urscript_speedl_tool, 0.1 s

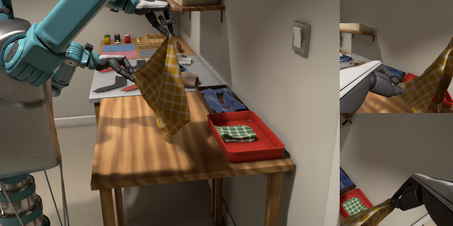R -8 202 1199, 45 89 3, 86 -44 26, 0, tips 13 41 125, 16 52 126, 6 45 63. L -144 372 1305, 70 60 -39, -57 15 -81, 0, tips 15 -39 126, 16 -53 126, 7 -45 63. Base. Camera 603, -1 37 93, 100 3 0

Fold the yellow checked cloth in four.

speedl(in_tool([-0.011, 0.002, 0.037, 0.14, 0.28, -0.42]), a=5) # right
rq_move(255) # right
set_thumb([0.000, 0.000, 0.000]) # right
set_index([0.000, 0.000, 0.000]) # right
set_middle([0.000, 0.000, 0.000]) # right
speedl(in_tool([0.003, 0.004, -0.058, 0.02, -0.35, 0.09]), a=5) # left
rq_move(254) # left
set_thumb([0.000, 0.000, 0.000]) # left
set_index([0.000, 0.000, 0.000]) # left
set_middle([0.000, 0.000, 0.000]) # left
set_base([0.000, 0.000, 0.00])
